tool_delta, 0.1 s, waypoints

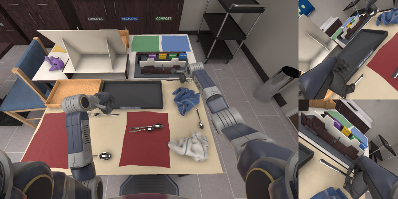R 216 661 599, 0 100 0, 1 0 100, 0, tips 18 36 106, 19 52 108, 7 45 63, -10 43 56, -22 42 51. L -212 593 344, 0 100 0, -25 0 -97, 41, tips 14 -19 124, 21 -75 125, 4 -75 125, -13 -75 122, -28 -77 110. Base. Head 0 56. Camera 706, 0 83 56, 100 0 0

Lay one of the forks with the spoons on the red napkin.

R500500493501501501500t500504498i501496498m500500500r500500500l500500500 L500500500501500500499t500500500m500501500r500500500l500502500 B499500500 E497499
